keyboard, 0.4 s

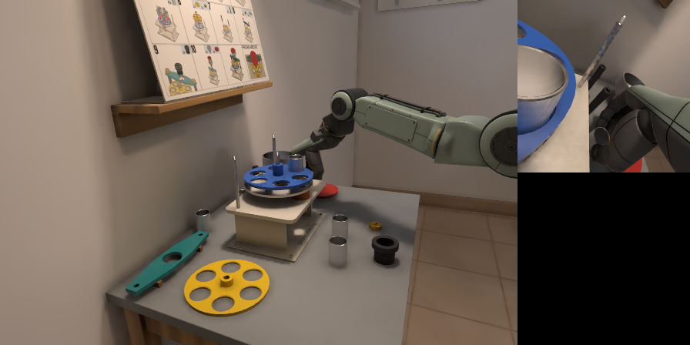R 112 343 865, 0 100 0, -59 -1 81, 28, tips 20 33 148, 31 80 150, 8 79 149, -14 49 76. Camera 397, -2 32 95, 100 6 0

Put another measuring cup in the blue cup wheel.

> r2 x15 index 0 -1 0 ring 0 1 -4
